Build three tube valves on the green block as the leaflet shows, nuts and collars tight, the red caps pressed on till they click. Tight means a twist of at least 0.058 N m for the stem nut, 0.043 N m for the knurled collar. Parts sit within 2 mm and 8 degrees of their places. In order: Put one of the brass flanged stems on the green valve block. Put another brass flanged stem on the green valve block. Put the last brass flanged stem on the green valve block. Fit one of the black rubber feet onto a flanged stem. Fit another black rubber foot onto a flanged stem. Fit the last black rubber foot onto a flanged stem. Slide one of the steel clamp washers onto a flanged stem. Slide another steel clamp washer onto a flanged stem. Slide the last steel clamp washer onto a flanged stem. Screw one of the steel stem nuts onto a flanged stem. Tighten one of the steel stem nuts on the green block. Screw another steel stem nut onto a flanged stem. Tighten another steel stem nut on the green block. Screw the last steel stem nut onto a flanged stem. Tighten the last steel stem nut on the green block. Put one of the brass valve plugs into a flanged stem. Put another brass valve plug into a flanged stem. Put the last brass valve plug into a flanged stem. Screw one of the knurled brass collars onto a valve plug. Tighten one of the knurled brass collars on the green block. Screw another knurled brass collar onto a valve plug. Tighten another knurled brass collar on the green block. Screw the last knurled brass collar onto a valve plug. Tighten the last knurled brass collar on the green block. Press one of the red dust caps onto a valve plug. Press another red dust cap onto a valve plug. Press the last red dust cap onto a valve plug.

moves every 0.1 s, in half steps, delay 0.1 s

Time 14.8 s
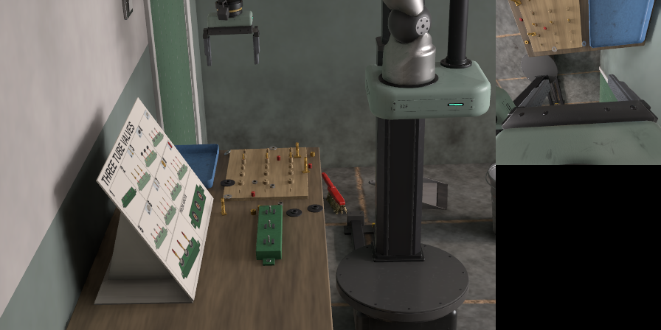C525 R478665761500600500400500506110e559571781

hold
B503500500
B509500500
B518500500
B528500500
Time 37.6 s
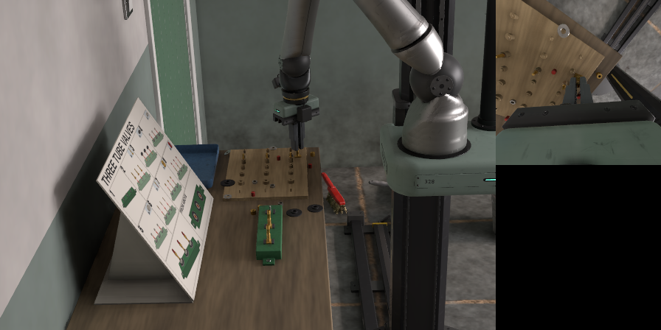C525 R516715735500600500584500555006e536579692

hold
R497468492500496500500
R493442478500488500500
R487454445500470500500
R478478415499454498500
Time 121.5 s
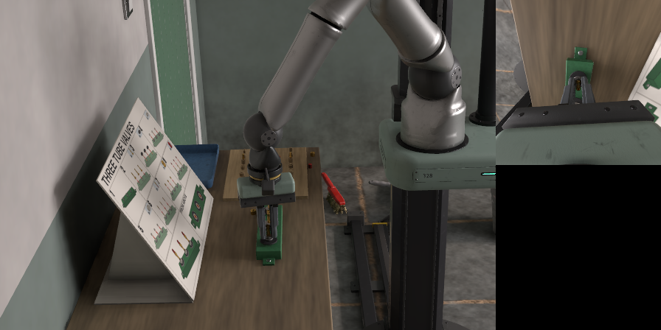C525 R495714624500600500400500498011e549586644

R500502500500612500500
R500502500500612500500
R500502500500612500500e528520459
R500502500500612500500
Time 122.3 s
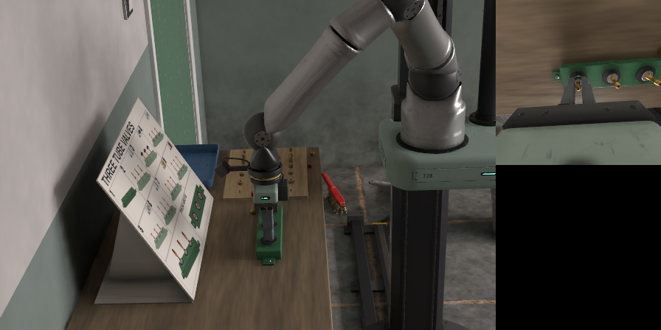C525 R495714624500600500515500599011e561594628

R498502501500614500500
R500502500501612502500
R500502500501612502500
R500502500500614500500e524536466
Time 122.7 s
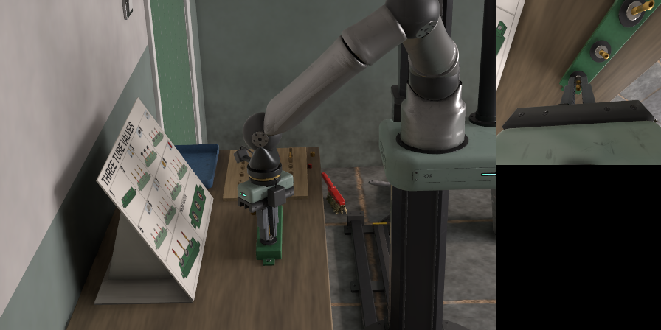C525 R495714623500600500585500553011e566600620

R499502503500612500500
R501502502500612500500
R501502502500614500500
R501502502502612499500e516538473
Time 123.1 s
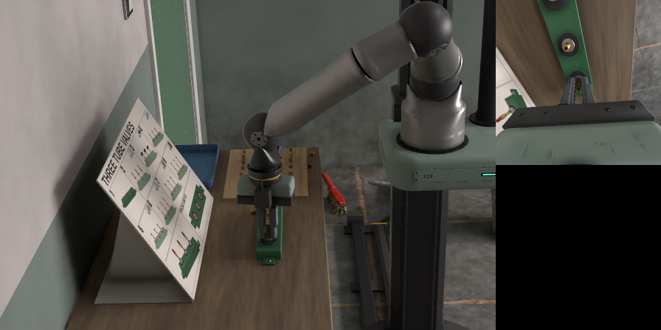C525 R495714623500600499595500469011e570607614

R501502502502604499500
R501502502502564499500
R501502502500522500500
hold
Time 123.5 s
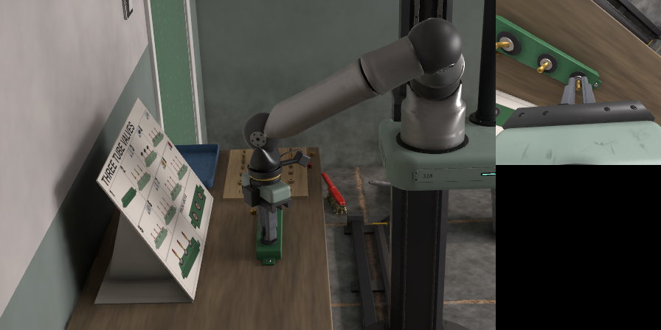C525 R495715623500600500551500414011e573613610

hold
R500502500502500499510
R500502500502500499508
hold
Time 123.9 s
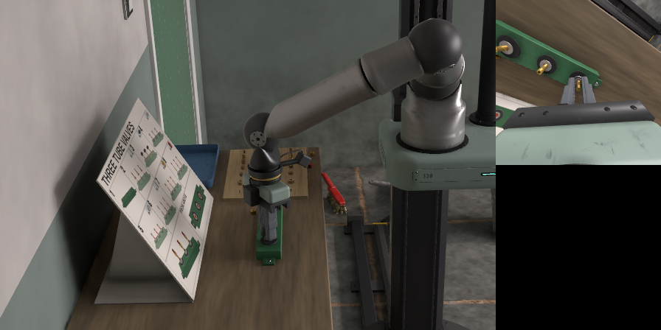C525 R495715624500600500550500413021e573613610

hold
R500500500500472500500
R500498500500426500500
R501498502500398500500e488472519
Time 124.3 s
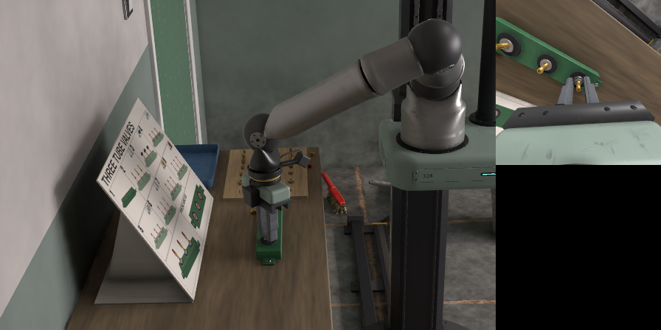C525 R495715623500600500557500418019e573613610

R500500500500390500500
R500500500500388500500
R498498501500386500500e483468525
R500498500500386500500
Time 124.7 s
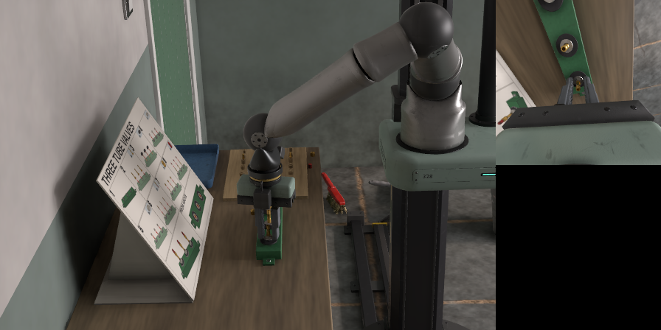C525 R495715624500600500599500486019e570606615

R502500499500388500500
R500500500500388500500
R500500500500388500500e478474528
R500500500500388500500
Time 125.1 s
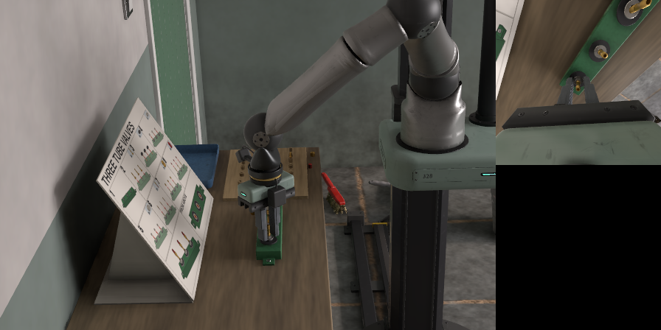C525 R495715624500600500574500567019e565599622

R500500500502386499500
R498498501502386499500
R500498500500388500500
R500500500500388500500
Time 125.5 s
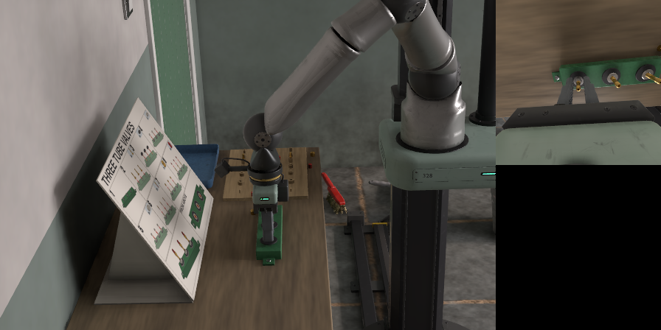C525 R495715624500600500495500600019e560593629

R500500500500388500500e477484531
R500500500499388498500
R501500502500388500500
R500500500500388500500
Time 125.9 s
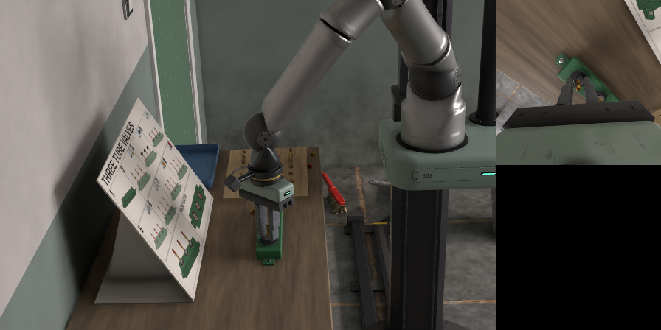C525 R495715624500600500421500561019e554589637

R502500499500388500500
R500500500500388500500
R500500500500388500500e479494530
R499500498500388500500
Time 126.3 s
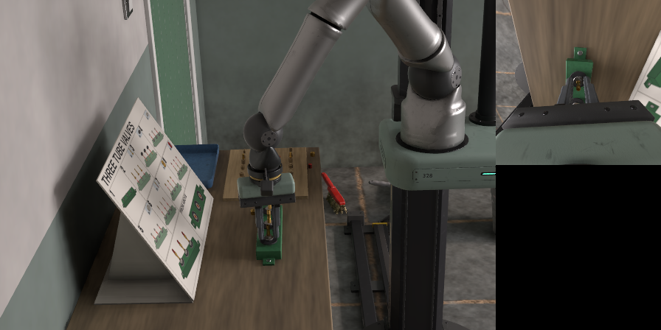C525 R495715624500600500402500478019e548586645

R500500500500388500500
R498500501500414500481
R500500500500460500500
hold
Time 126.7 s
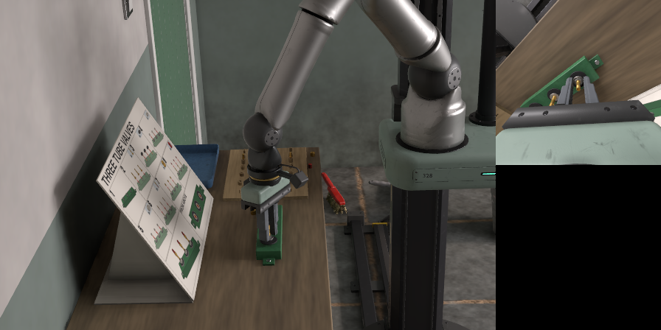C525 R495715624500600500447500415015e543585652

hold
hold
hold
R500500500500546500504
R500500500500594500500
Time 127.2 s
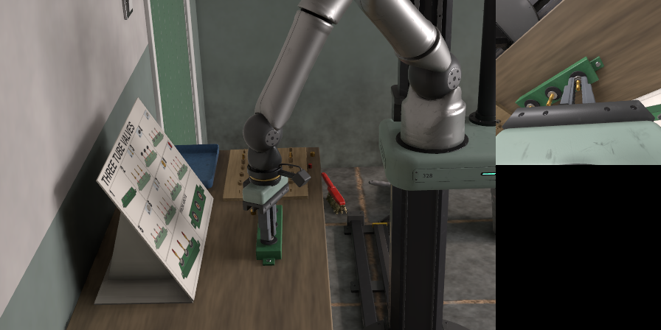C525 R495715624500600500450500413011e543585652

R500500500500608500500
R500500500500608500500e526508462
R500500500500608500500
R500500500500608500500
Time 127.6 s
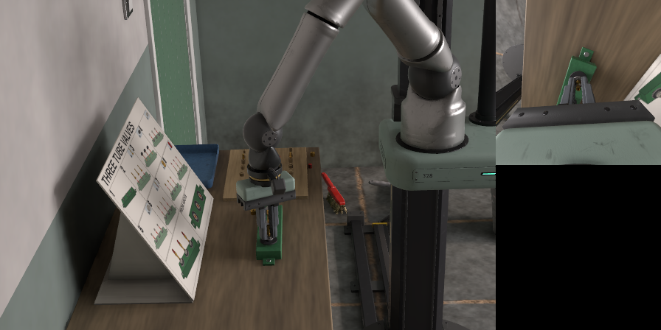C525 R495715624500600500404500473011e548586645

R500500500500608500500
R500502500500608500500
R500500500500608500500e528518461
R500500500500608500500
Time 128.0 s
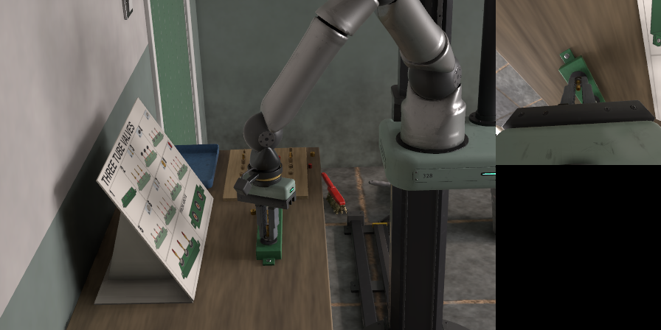C525 R495715623500600500416500554011e553588638

R500500500500608500500
R498502501500608500500
R498502501500608500500
R500500500500608500500
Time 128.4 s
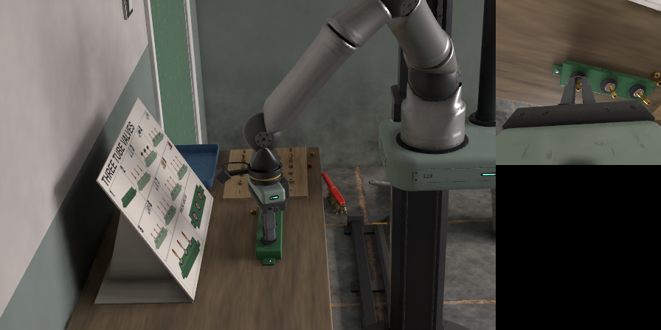C525 R495715624500600500484500599011e559592630

R498502501500608500500e525528461
R498502501502608499500
R498502501503608501500
R498502501501608502500
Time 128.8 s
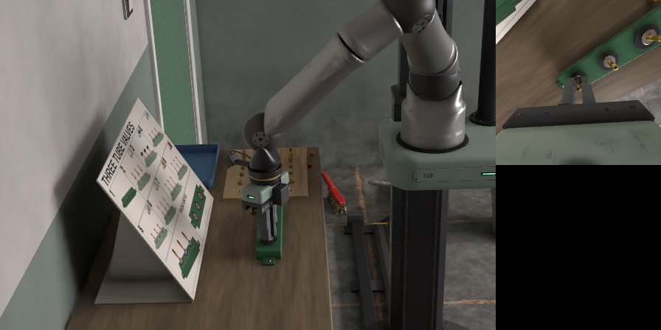C525 R495715623501600500562500578011e564598622

R500502500501608502500
R501502502500610500500e521534470
R501502502500610500500
R501502502500608500500
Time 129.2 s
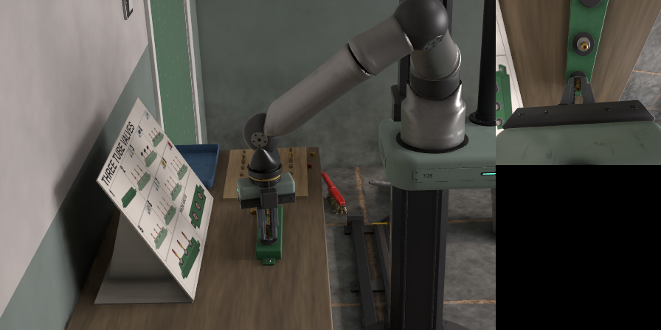C525 R495715623500600500600500506012e569605616

R500502500500610500504
R500502500500602500500e517532478
R500502500500562500500
R500502500500520500504
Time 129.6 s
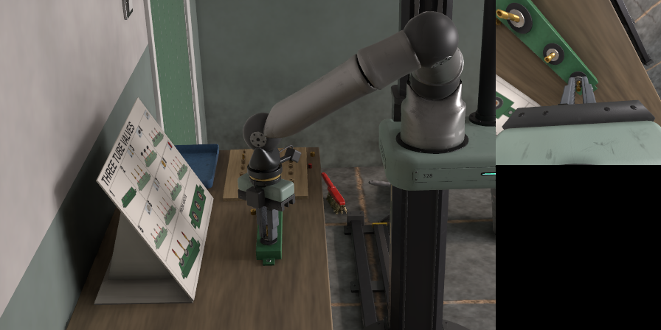C525 R495715624500600500572500431012e572611611

hold
hold
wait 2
R500502500502546499500
R500502500502586499500
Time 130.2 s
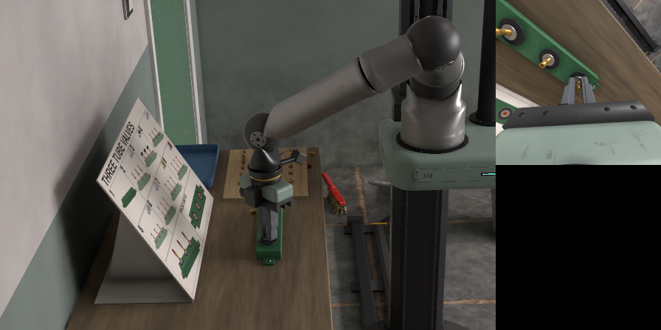C525 R495715623500600499566500425011e573612611

R500500500501562502500
R500500500501522502504
hold
hold
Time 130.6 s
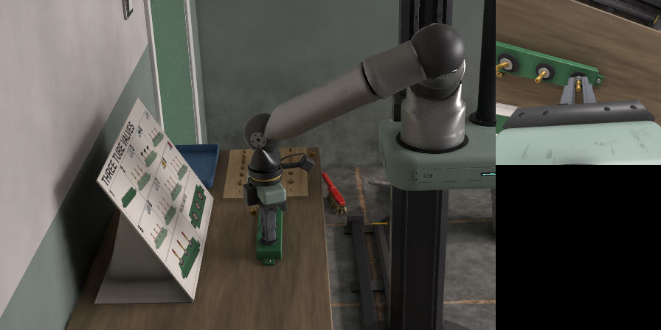C525 R495715623500600500529500404013e574615609

hold
hold
R498500501500500500510
R498500501500500500507
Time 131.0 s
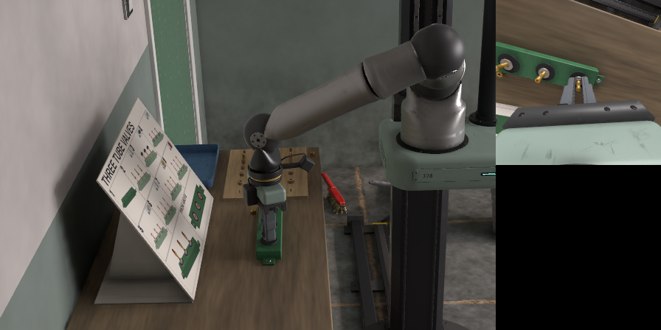C525 R495715623500600500529500404023e574615609

hold
hold
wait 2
R502484499
R500454500e514480508
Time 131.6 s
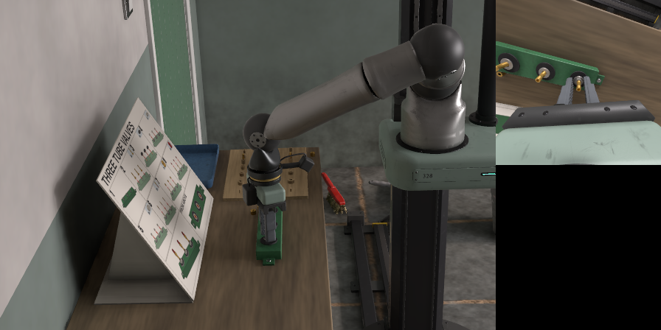C525 R495715624500600500529500404020e574615609

R501432513500488500500e515464517
R502428534500466500500e508448528
R503452562499442498500e492442536
R505492587500418500500e472446541
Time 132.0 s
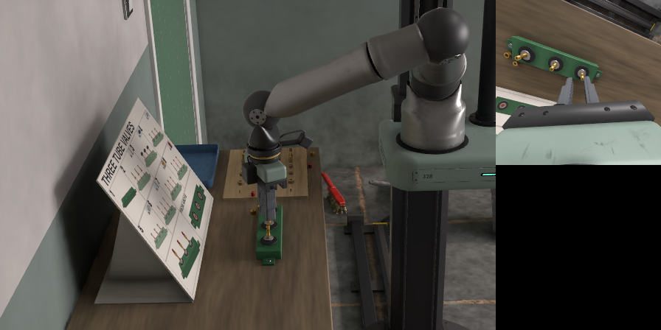C525 R495702627500600500541500409020e577607613

R506518600500404500500e456450546
R508524603500400500500
R505524603502400499500
R507524602502400499500
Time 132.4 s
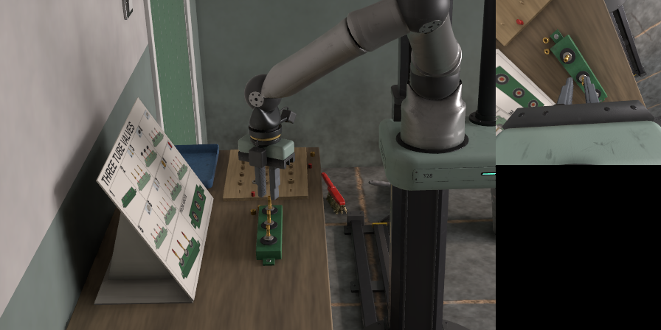C525 R496703648500600499590500456020e568595623

R507524602500400500500
R508524603500400500500
R508524603500400500500e438476579
R505524603500400500500
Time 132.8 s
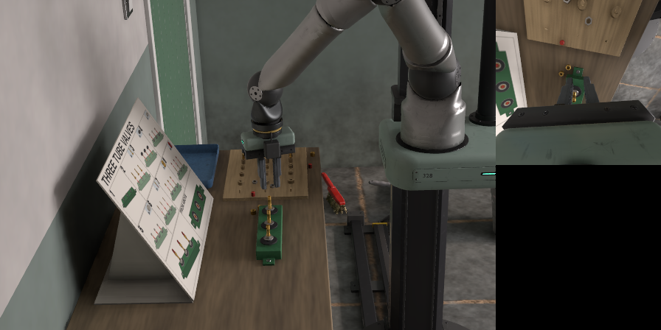C525 R498709671500600500595500531020e554586640

R505520591500410500500
R504516575500426500500
R505510549503450501500
R502506522502478499500
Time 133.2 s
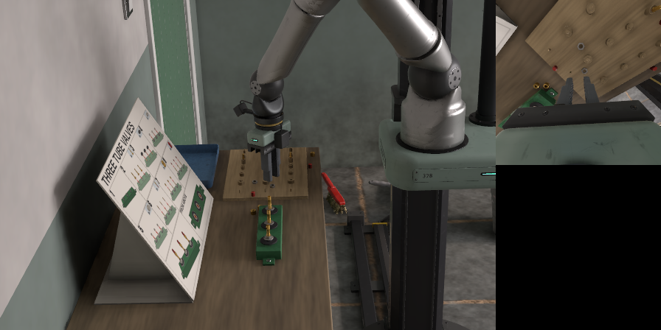C525 R499713691500600499555501584020e542583658

hold
R500500500500500500500
hold
hold
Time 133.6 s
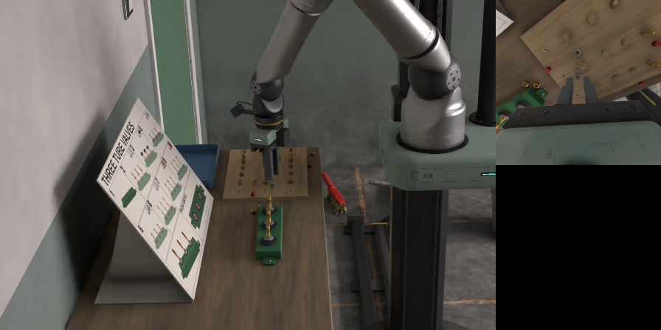C525 R499714694500600500546500589020e541583660

R497518499
R499534498
R499532498
R500520500
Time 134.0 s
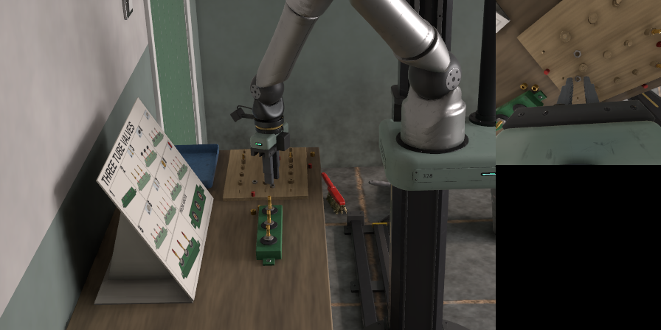C525 R499718694500600500547500589020e538585660

hold
hold
hold
R500500500500500500480
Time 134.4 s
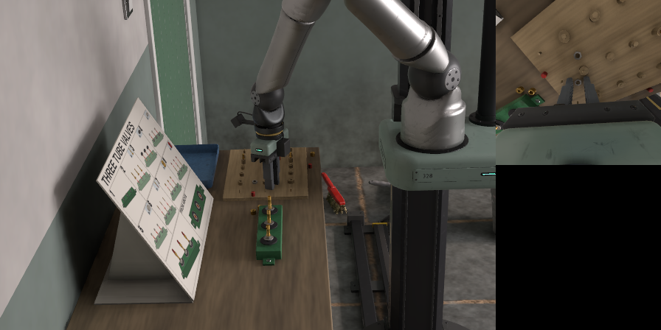C525 R499721694500600500547500588020e536586661

hold
hold
hold
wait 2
R498478489499482498500
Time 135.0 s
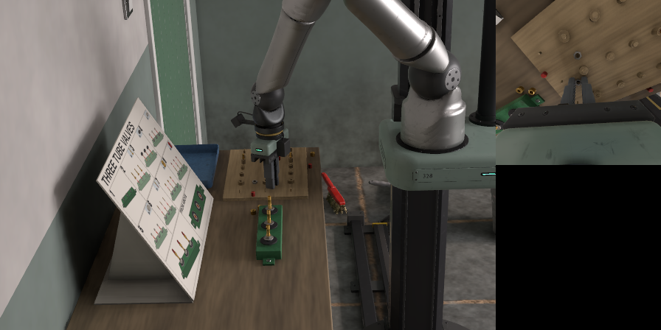C525 R499721694500600500547500588011e536586661

R497458476496462498500
R498462459495436496500
R497478446492414495500
R495484439490404495500
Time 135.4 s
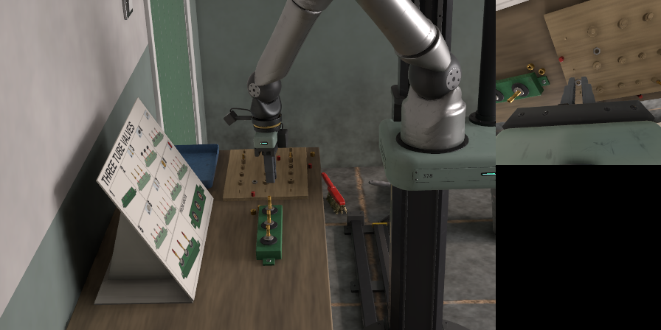C525 R498714687503600498510502599011e541582661

R495482439488402496500e511490510
R495482439486402497500
R495482439486404500500
R495482439484404501500
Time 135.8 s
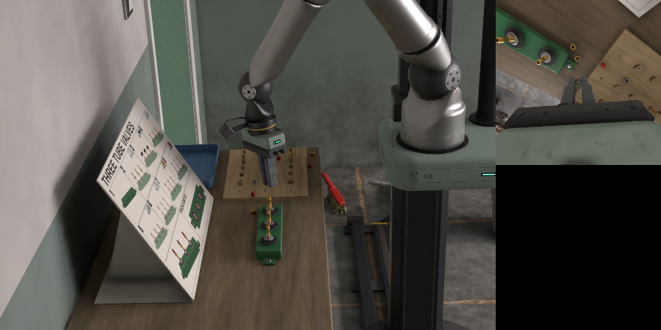C525 R497710673510599493439512578011e544579664

R497484438481404500500
R495484439479404501500
R493482440479404504500
R495482439477404505500
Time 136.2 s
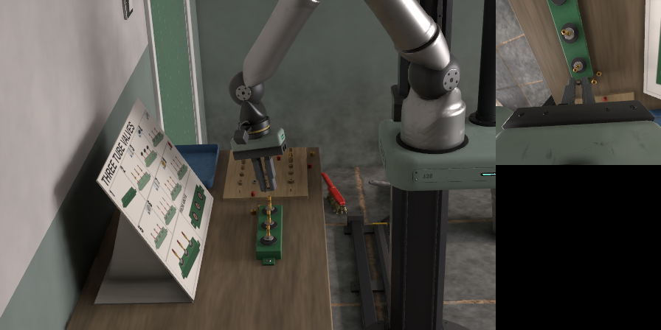C525 R496706660516598488402518514011e544578668

R495484439475406506500
R495484439474406507500
R496484441474410507500e486506504
R496496453478428507500
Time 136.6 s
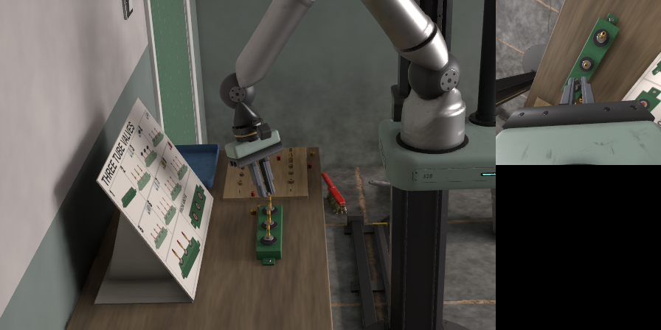C525 R495702646522596484419509442011e541578671

R497508469484452505500
R500508486492476503500
R500502496
hold
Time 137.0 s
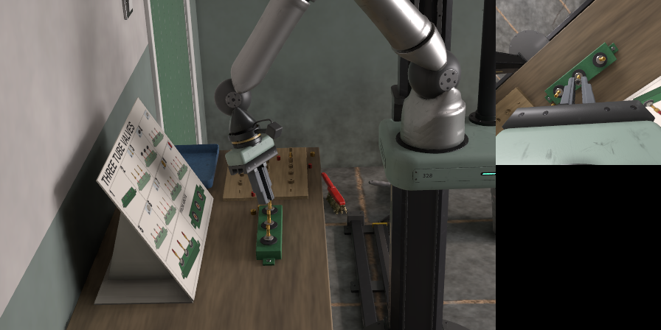C525 R495703640525595482441500419011e538580671

hold
R500500500
hold
R500502500
R502510499
R502518499
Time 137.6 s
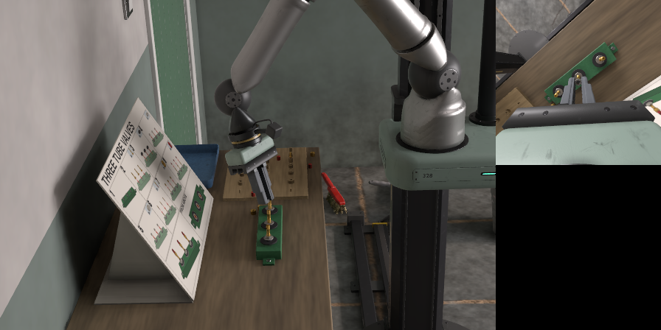C525 R495703640524595482441500420011e538580671

R502518499
R501516502
R500510500
R502506499
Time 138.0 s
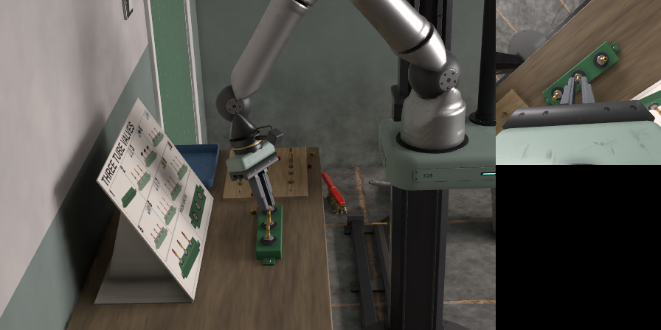C525 R495707640524595482441500420011e536582670

R505502497
R507502496502500503500
R504500495508500509500
R502500499513500518500
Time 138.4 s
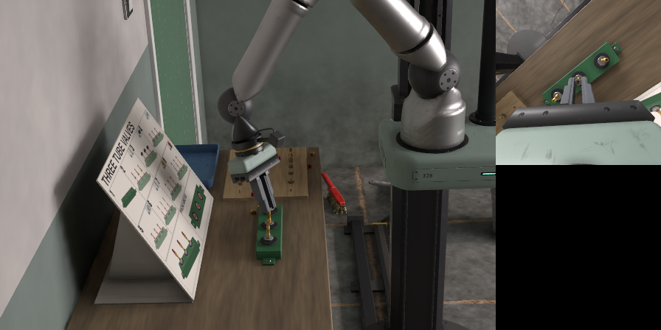C525 R496708640523596482441500420011e536582670

R500502500515500521500
R502502499517500523500
R502502499518500522500
R500502500517500520500
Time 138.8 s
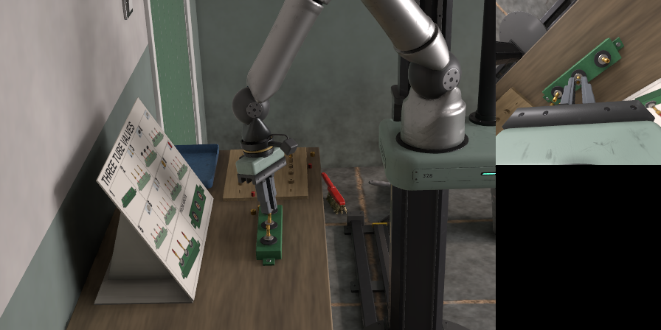C525 R496708639509599493440500420011e543579664

R498504501509500511500
R497504502502500503500
hold
R498500501
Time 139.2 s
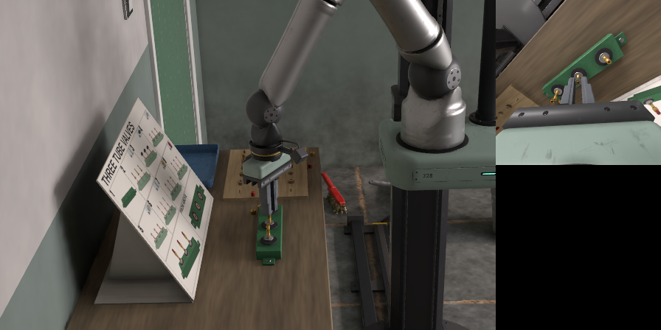C525 R496709640499600501440500420011e548578659

hold
hold
R500516500
R500532500
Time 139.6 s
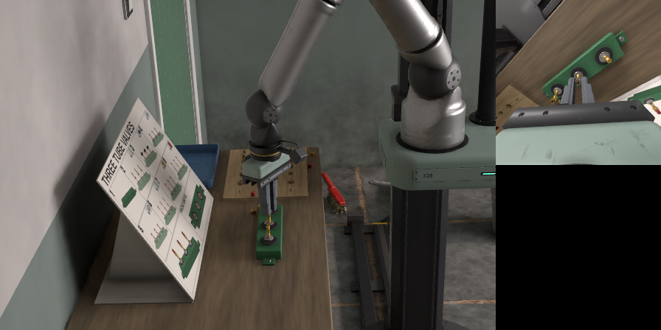C525 R496709640499600501440500420011e548578659

R500528500
R500516500
R500508500
hold
